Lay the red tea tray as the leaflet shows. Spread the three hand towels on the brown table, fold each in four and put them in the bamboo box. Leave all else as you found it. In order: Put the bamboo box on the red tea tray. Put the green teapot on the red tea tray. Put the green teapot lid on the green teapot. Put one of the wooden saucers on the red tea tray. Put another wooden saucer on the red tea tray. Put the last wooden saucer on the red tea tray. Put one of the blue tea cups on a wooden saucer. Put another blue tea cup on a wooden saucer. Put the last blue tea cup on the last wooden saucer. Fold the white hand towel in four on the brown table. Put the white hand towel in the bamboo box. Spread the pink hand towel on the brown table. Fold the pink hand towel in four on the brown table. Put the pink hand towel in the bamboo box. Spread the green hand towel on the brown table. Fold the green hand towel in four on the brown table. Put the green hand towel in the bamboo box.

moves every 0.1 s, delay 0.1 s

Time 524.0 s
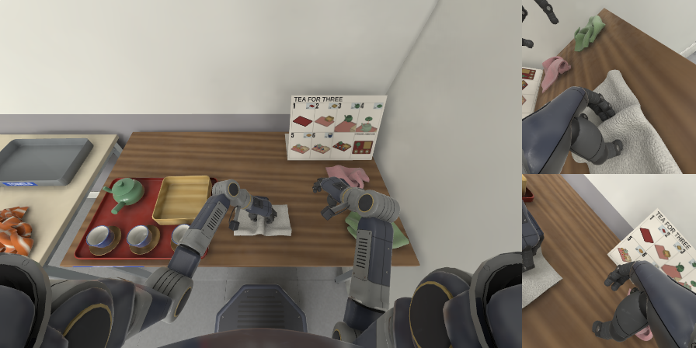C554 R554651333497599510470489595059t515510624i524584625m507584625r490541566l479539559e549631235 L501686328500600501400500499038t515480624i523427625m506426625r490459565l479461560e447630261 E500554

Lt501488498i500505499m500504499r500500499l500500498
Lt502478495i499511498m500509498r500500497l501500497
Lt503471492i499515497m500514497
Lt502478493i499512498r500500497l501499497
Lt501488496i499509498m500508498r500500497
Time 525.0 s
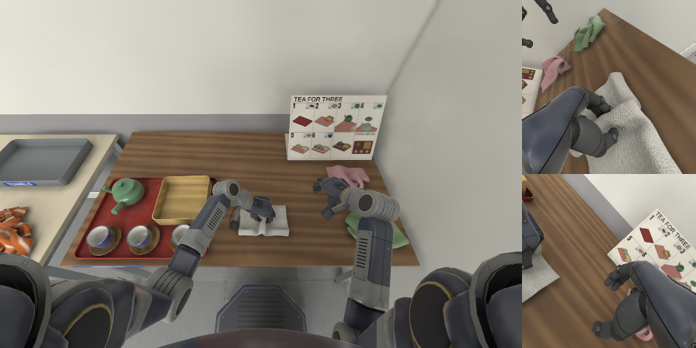C554 R554651333497599510470489595059t515510624i524584625m507584625r490541566l479539559e549631235 L502686328500600501400500499009t516461621i523437624m507437623r490460559l479460554e447630261 E500554

Lt500496499i500505499m500503500r500499498l500499498
Lt501489496i499508498m499506498r500499499
Lt501481492i498512496m499510496
Lr500498499
L498503498
Lt502481492i499512496m500509497l500499499
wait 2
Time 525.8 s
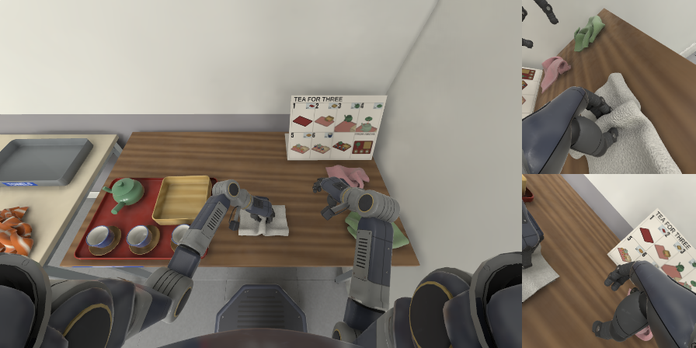C554 R554651333497599510470489595059t515510624i524584625m507584625r490541566l479539559e549631235 L501686328500600501400500499006t516460621i523438624m506439623r490457556l478458551e447630261 E500554

Lt502481492i498513496m499510496
L499504498
hold
Lt502480492
hold
Lm500510496
L499503498t502480491i499514495
Lm499511496
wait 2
L499500498
L499496498
L499491498t502479491
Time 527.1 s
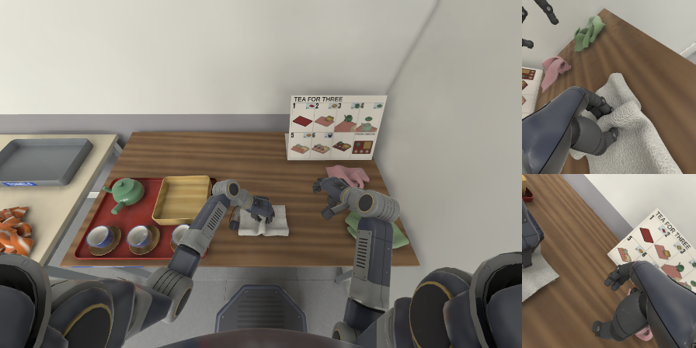C554 R554651333497599510470489595059t515510624i524584625m507584625r490541566l479539559e549631235 L501686328500600501400500499005t517460622i524439625m506440624r490457556l478458551e447630261 E500554

L499486499m500511495
L500482499
L500481500
L500480500499500500500i497514495
L499480501
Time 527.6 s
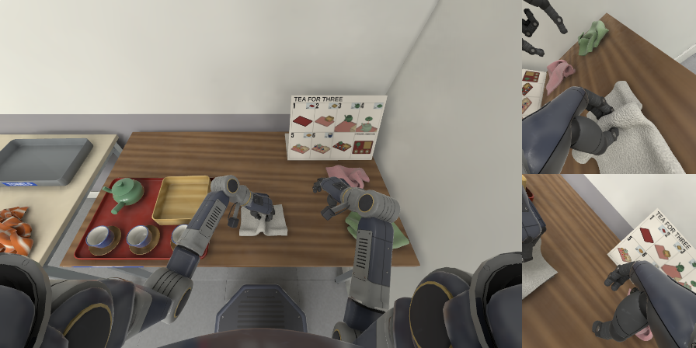C554 R554651333497599510470489595059t515510624i524584625m507584625r490541566l479539559e549631235 L501678328500600501400500499005t517460622i524439625m506440624r490457556l478458551e447630260 E500554

L500480502
L500480502m499511495
L500480502
L500481503
L500481504
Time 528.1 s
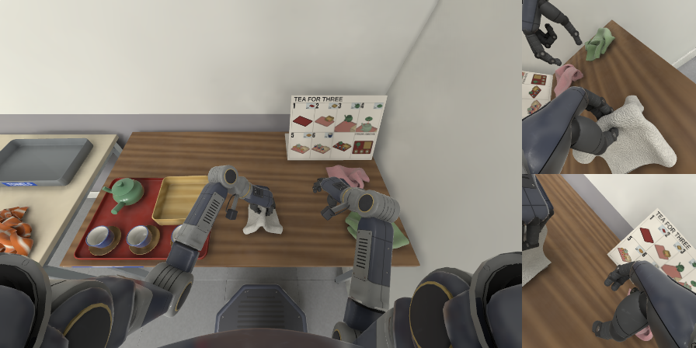C554 R554651333497599510470489595059t515510624i524584625m507584625r490541566l479539559e549631234 L501668329500600499400500499005t517460622i524439625m506440624r490457556l478458551e447630263 E500554

L500481504t502478490
L500481504
L500481504
L500480504
L500480504
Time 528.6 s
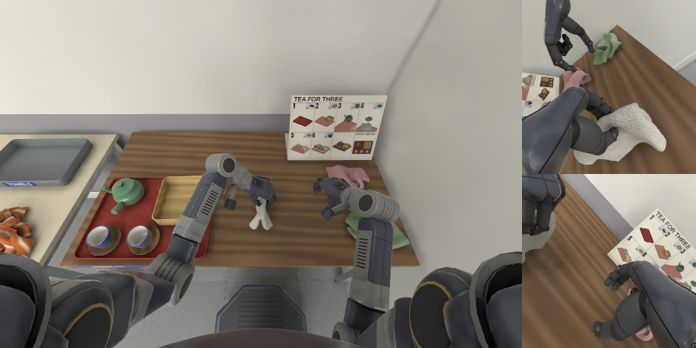C554 R554651333497599510470489595059t515510624i524584625m507584625r490541566l479539559e549631234 L501657332500600500400500499005t517460622i524439625m506440624r490457556l478458551e447628268 E500554

L500481504
L499482504
L499484504
L500486503
L500490502
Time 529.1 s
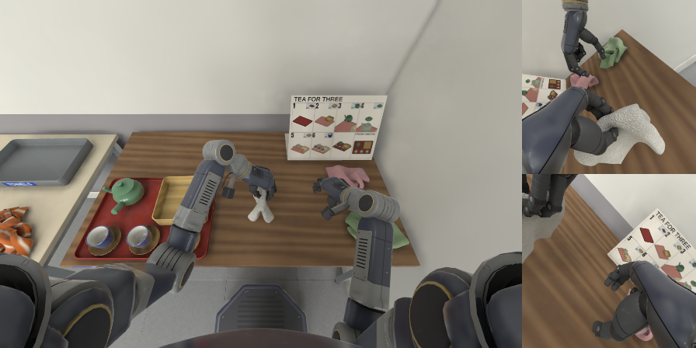C554 R554651333497599510470489595059t515510624i524584625m507584625r490541566l479539559e549631234 L501647334500600499400500499005t517460622i524439625m506440624r490457556l478458551e447626274 E500554

L500493500
hold
L500498500
hold
hold
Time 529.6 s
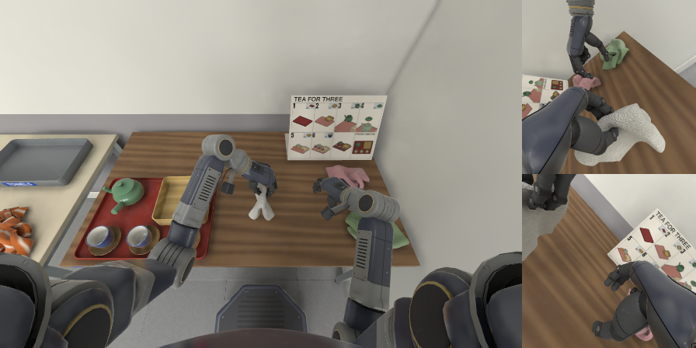C554 R554651333497599510470489595059t515510624i524584625m507584625r490541566l479539559e549631234 L501644335499600499400499499005t517460622i524439625m506440624r490457556l478458551e447625276 E500554

hold
L495501500
L490502502500499500500
L485503505
L481503508
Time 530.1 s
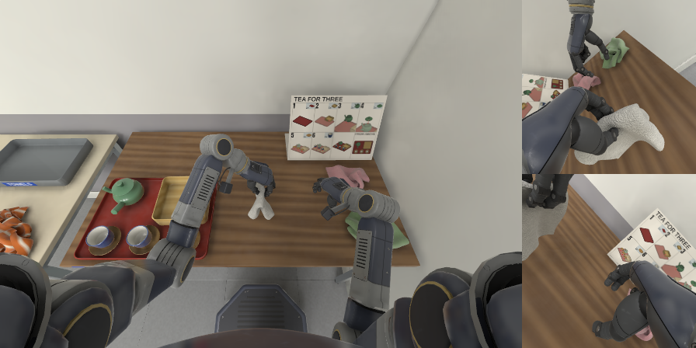C554 R554651333497599510470489595059t515510624i524584625m507584625r490541566l479539559e549631234 L499645336500600499400500499005t517460622i524439625m506440624r490457556l478458551e447625276 E500554

L478504509501499500500
L476505510
L475505510500499500500
L475504510
L475505510500499500500
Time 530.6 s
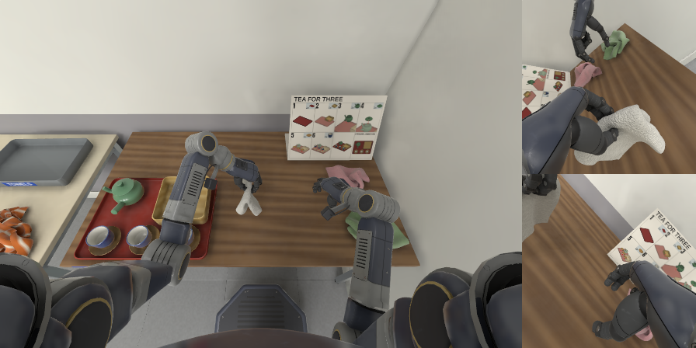C554 R554651333497599510470489595059t515510624i524584625m507584625r490541566l479539559e549631234 L489647341500600500400500498005t516460622i524439625m506440624r490457556l478458551e444625276 E500554

L475505509
L475505508
L475505508501499500500
L475505507
L474505505
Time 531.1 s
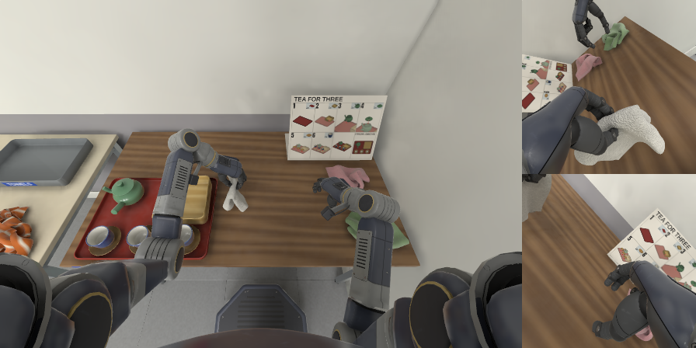C554 R554651333497599510470489595059t515510624i524584625m507584625r490541566l479539559e549631234 L474650347500600500400500496005t516460622i524439625m506440624r490457556l478458551e441624278 E500554

L474505503
L474505501
L473505500
L473505500500500501500
L473506500
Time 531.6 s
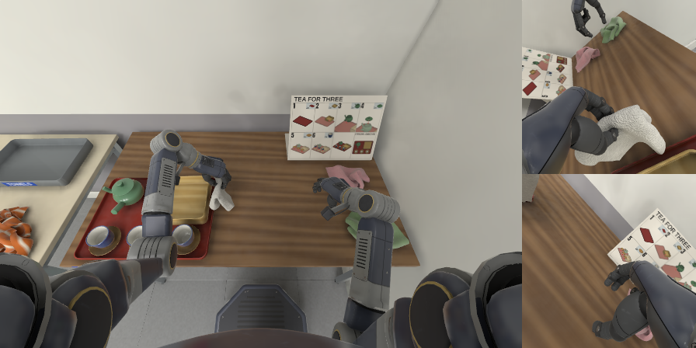C554 R554651333497599510470489595059t515510624i524584625m507584625r490541566l479539559e549631234 L460654349501600500400501496005t516460622i524439625m506440624r490457556l478458551e437623278 E500554

L474506499
L473506499500500499500
L473506499500500497500
L473507499500500497500
L474507498500500497500
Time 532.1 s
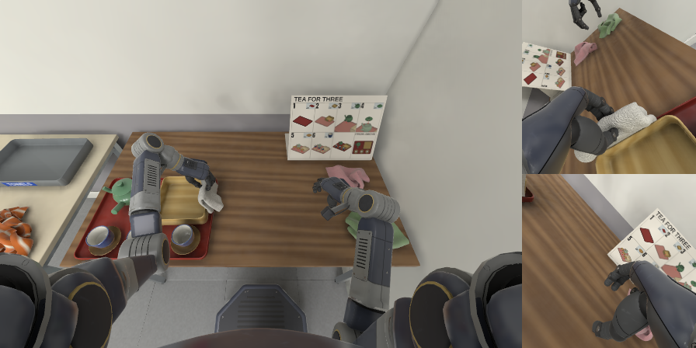C554 R554651333497599510470489595059t515510624i524584625m507584625r490541566l479539559e549631234 L446657349501600500400501496005t516460622i524439625m506440624r490457556l478458551e432622279 E500554

L478506498500500497500
L482505499500500498500
L487503499500500499500
L491502499500500499500
hold
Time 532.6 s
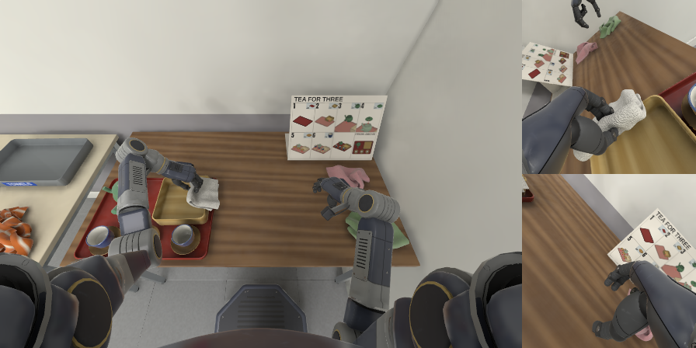C554 R554651333497599510470489595059t515510624i524584625m507584625r490541566l479539559e550631234 L434661349507600500400507496005t516460622i524439625m506440624r490457556l478458551e428620280 E500554

L499499499
hold
hold
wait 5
L499501498501500499500
L497503498
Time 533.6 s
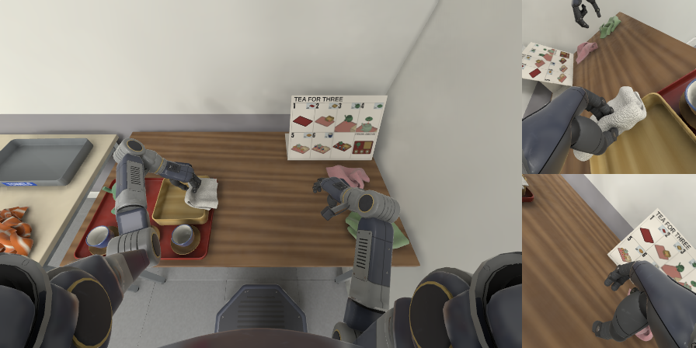C554 R554651333497599510470489595059t515510624i524584625m507584625r490541566l479539559e550631234 L433661349508600500400508496005t516460622i524439625m506440624r490457556l478458551e427619281 E500554

L495504499500500499500
L493505500500500499500i498515495
L492507499500500498500
L491508499
L490508499501499498500m500512495
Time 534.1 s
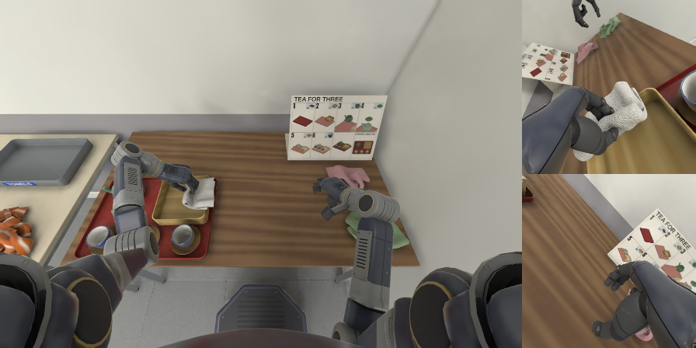C554 R554651333497599510470489595059t515510624i524584625m507584625r490541566l479539559e550631234 L430664348510599500401510496005t517460622i524439625m506440624r490457556l478458551e426619281 E500554

L491508499
L491508499500500498500
L491508499
L491508500500500498500
L491508500501500498500t501477490
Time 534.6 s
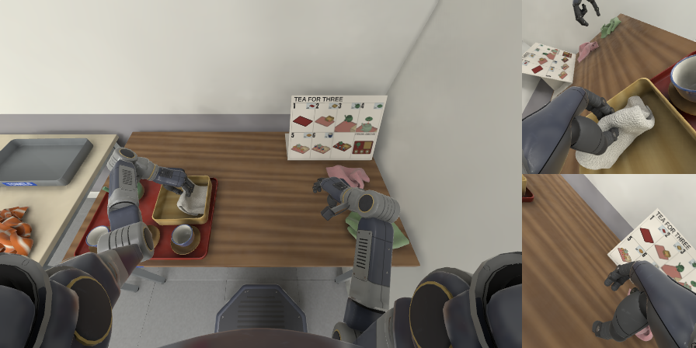C554 R554651333497599510470489595059t515510624i524584625m507584625r490541566l479539559e550631234 L425669349514599501401514495005t517460622i524439625m507441625r490457556l478458551e423617283 E500554

L491509499501500498500
L492509498500500498500
L492509499500500498500i497516494
L492509499501500498500
L492509499501500497500
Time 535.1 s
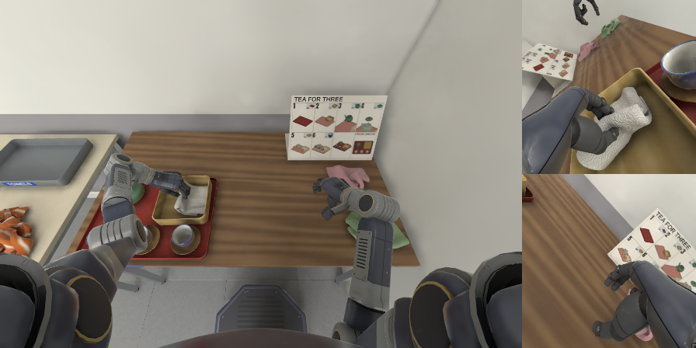C554 R554651333497599510470489595059t515510624i524584625m507584625r490541566l479539559e550631234 L421674349518598501402518495005t517460623i525439626m507440625r490457556l478458551e419612286 E500554

L492509499500500497500m498513494
L492507499500500498500
L494505498500500498500
L497501498
L499499498
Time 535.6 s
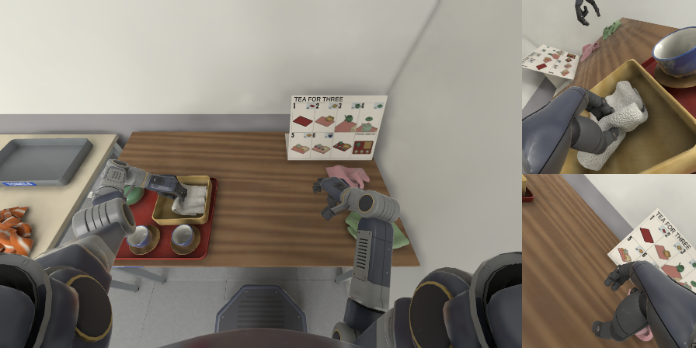C554 R554651333497599510470489595059t515510624i524584625m507584625r490541566l479539559e550631234 L416679348523597501403523495005t517460623i525439626m506440625r490457556l478458551e414603293 E500554

hold
hold
hold
hold
L502498498
hold
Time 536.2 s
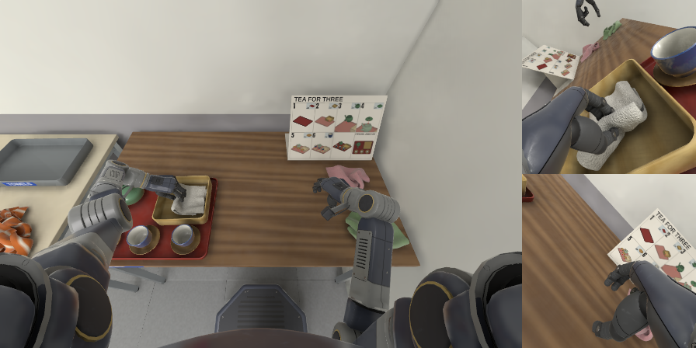C554 R554651333497599510470489595059t515510624i524584625m507584625r490541566l479539559e550631234 L415679348523597501403523495005t517460623i525439626m506440625r490457556l478458551e414602293 E500554

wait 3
Lt501480491i497514495m500511494
Lt501482493i497513496m500510495
L501498498t501484494i497512496m500509496l500501501
Lt500492497i498508497m500506497r500501502l501502503
Lt499505501i499500499m500498500r500502507l501502506
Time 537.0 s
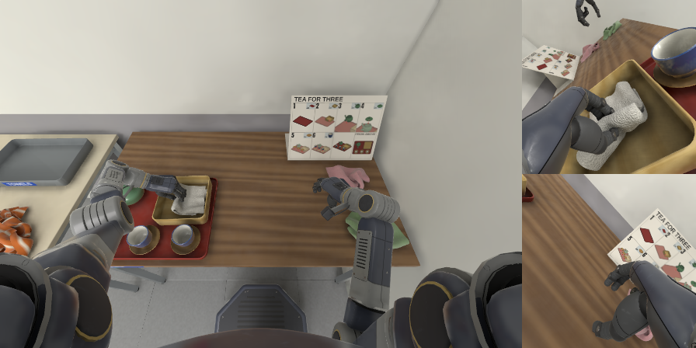C554 R554651333497599510470489595059t515510624i524584625m507584625r490541566l479539559e550631234 L416679348523597501403523495005t517460623i524439626m506441625r490457556l478458551e414604292 E500554

L500498498t498510501i500497499m500496500r500502508
Lt498510501m500496500l500501503
Lt499508501i500497500m500497500r500501503l500500502
Lt500503500i500499500m500499500r500500502l500500502
Lt500499500r500500502
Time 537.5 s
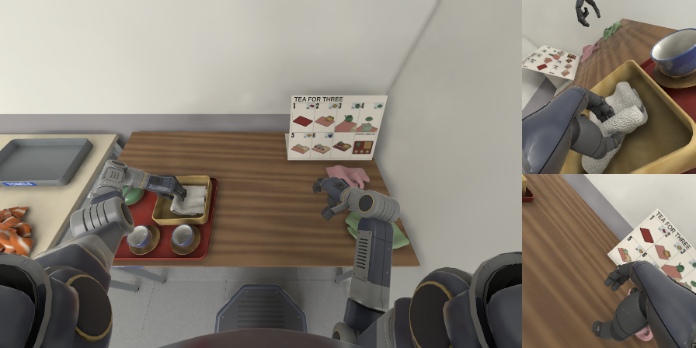C554 R554651333497599510470489595059t515510624i524584625m507584625r490541566l479539559e550631234 L415679348523597501403523495020t515471624i524436625m506436625r490459564l478461557e414604292 E500554

Lt500502500i500497500m500497500
Lt500502500l501500501
hold
hold
Lt500503500i500497500m500497500
L501498498
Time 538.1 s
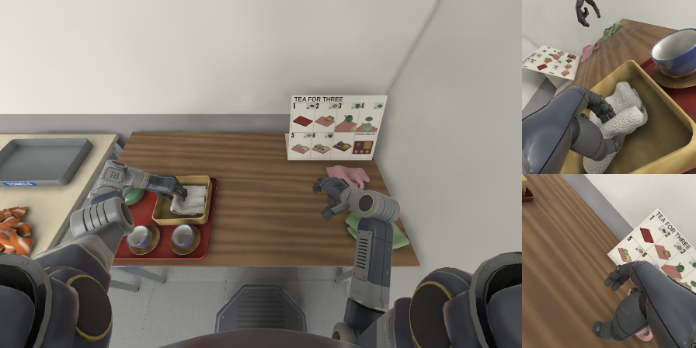C554 R554651333497599510470489595059t515510624i524584625m507584625r490541566l479539559e550631234 L415679348523597501403523495026t515474624i524433625m506433625r490459566l479460559e414604292 E500554

hold
hold
Lt500504500i500496500m500496500
hold
L500499498
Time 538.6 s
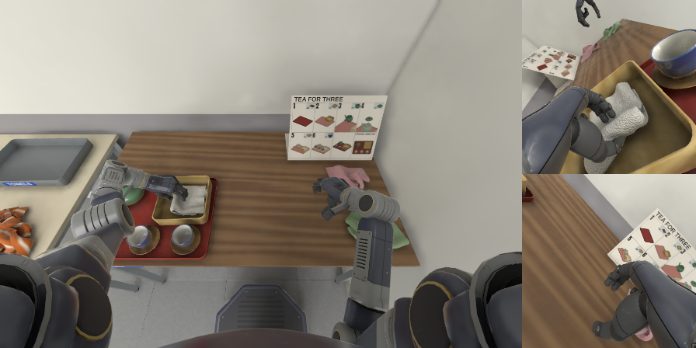C554 R554651333497599510470489595059t515510624i524584625m507584625r490541566l479539559e550631234 L415678348523597501403523495035t515478624i524428625m506428625r490459566l479460559e414605292 E500554

hold
Lt500504500i500497500m500497500
L501498499
hold
hold
